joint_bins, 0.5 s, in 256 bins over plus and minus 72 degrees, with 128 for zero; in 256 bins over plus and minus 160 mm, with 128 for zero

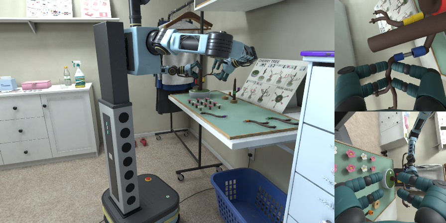R joints 53 83 -62 100 150 -77 -77, 401 -246 1031, -11 90 -42, 23 44 87, 24, tips 19 -20 109, 19 20 109, -19 21 109, -19 -21 109. L joints 42 43 -62 99 51 4 -13, 594 28 1017, 66 -75 2, 25 19 -95, 3, tips 19 9 107, 19 -10 107, -19 -10 107, -19 9 107. Torso joints 710. Base. Camera -526 -1061 1168, 56 78 -29, 80 -59 -3

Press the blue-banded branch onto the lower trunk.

128 128 128 128 128 128 128 56 128 128 128 128 128 128 128 128 128 128 128 128 128 128 127 127 128 130 128 0 128 128 129 128 128 127 128 128 128 128 128 128 128 128 128 128
